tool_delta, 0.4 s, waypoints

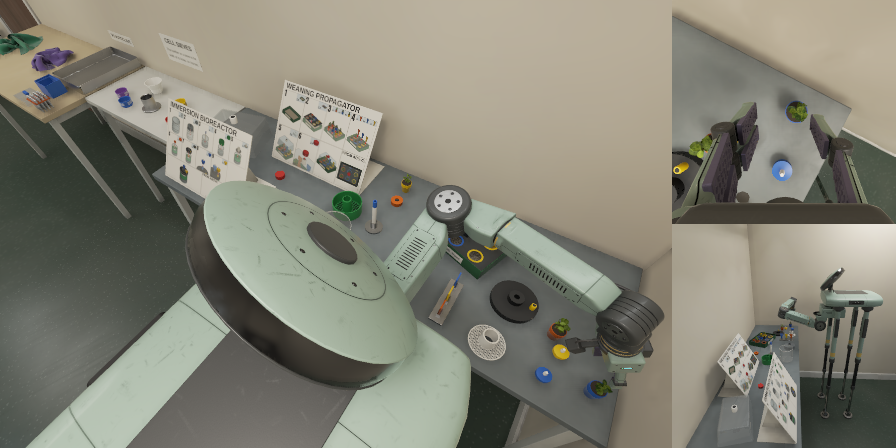R 551 806 234, 36 93 -5, -14 0 -99, 56. Base. Camera 1736, -4 78 63, 100 5 0

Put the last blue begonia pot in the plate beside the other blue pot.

R503518518499501501500 B500500500
